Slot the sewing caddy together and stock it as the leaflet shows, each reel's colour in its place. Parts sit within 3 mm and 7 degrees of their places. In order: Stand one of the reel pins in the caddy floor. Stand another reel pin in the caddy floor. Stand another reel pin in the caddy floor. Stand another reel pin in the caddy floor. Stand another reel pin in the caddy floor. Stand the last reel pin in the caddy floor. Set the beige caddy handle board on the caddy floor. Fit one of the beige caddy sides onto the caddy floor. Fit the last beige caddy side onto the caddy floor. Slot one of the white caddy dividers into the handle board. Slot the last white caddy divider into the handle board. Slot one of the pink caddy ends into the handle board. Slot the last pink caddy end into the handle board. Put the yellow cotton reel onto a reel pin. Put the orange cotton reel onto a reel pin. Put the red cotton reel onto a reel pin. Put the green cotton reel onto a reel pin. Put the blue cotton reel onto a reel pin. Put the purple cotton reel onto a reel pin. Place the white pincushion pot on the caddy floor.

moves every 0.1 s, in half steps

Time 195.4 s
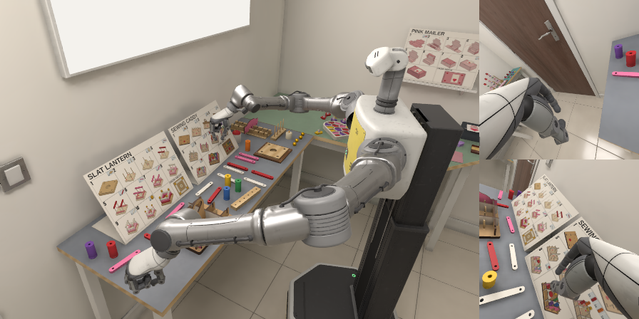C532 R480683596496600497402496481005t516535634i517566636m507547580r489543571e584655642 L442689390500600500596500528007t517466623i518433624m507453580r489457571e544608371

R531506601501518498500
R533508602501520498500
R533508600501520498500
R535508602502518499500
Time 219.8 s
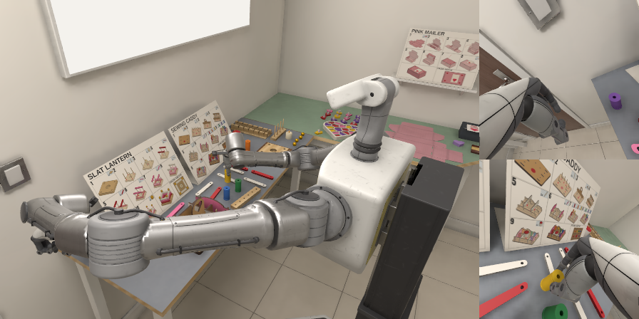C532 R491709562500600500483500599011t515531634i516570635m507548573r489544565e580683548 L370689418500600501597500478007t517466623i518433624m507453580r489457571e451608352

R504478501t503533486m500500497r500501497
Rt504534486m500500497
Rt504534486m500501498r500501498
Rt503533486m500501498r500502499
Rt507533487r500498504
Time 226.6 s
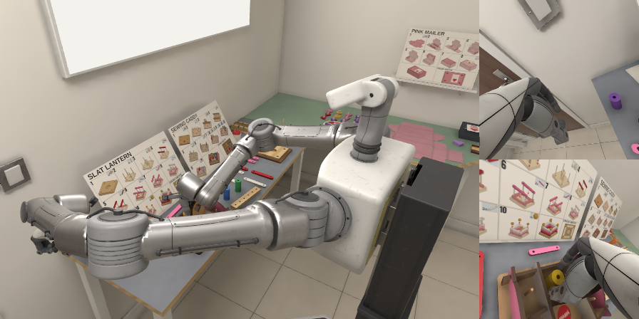C532 R452713492500600498478502598023t514523634i516579636m507546575r489542570e527641521 L370689418500600501597500478007t517466623i518433624m507453580r489457571e451607352

Ri500499500m499500505r500501502
hold
Rm500500502
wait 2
R502472499t499495500i500502500e498482499
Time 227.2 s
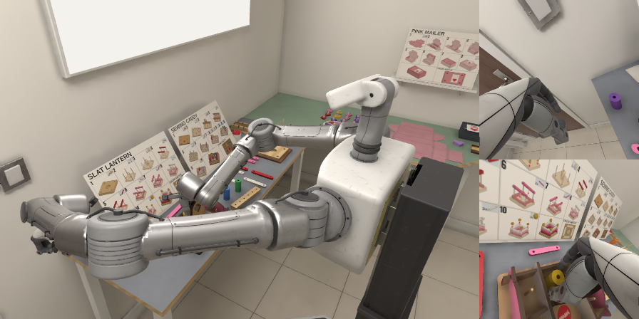C532 R452713492500600498478502598023t514523634i516579636m507546579r489543571e527641521 L370689418500600501597500478007t517466623i518433624m507453580r489457571e451608352

R502446501e497468503
R504442507t500497500e501464511
R507452519500498500500t500501500
R510466546500496500500t500501500
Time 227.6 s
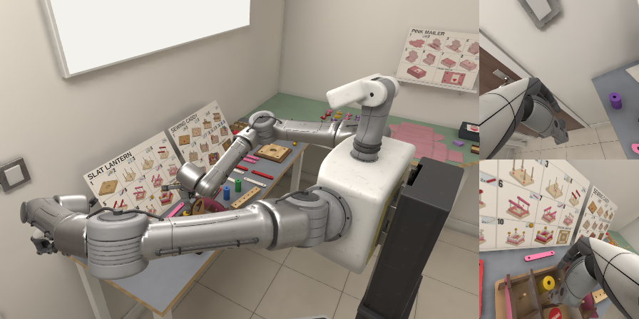C532 R453703494500600498478502597028t513519634i516581636m507547580r489543571e528634525 L370689418500600501597500478007t517466623i518433624m507453580r489457571e451607352

R516480573500494500500
R521490592500492500500
R525492602500492500500e547484566
R529494607500492500500e549484565
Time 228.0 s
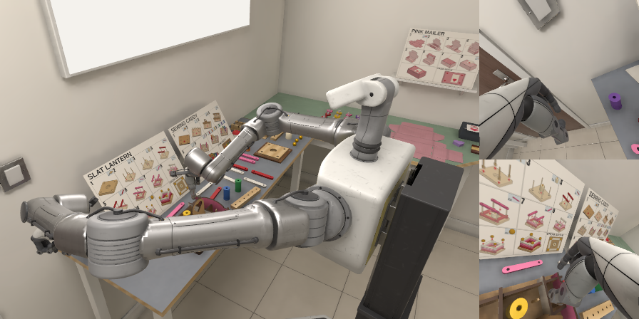C532 R456700512500600498473502596028t514520634i516581636m507547580r489543571e537631538 L370689419500600501597500478007t517466623i518433624m507453580r489457571e451607352

R530494605500492500500e554488562
R532496604500492500500e557492559
R534496604502492501500e560494555
R534496604502492501500e559492549
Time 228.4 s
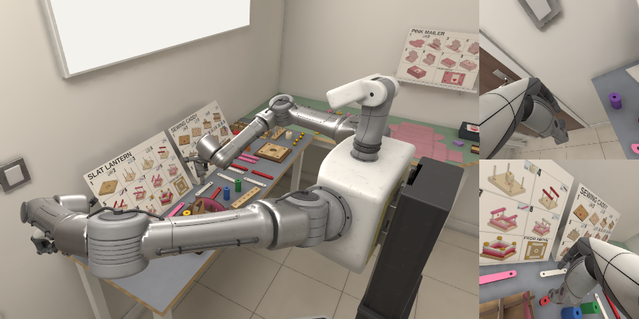C532 R463699535500600499466501594028t514520634i516581636m507547580r489543571e550628552 L370689418500600501597500478007t517466623i518433624m507453580r489457571e451608352

R535496602500492500500e560492545 Le496504507
R537498603500492500500e560494541
R539502603500492500500e562498539 Le499510504
R539496601499490502500e559492536
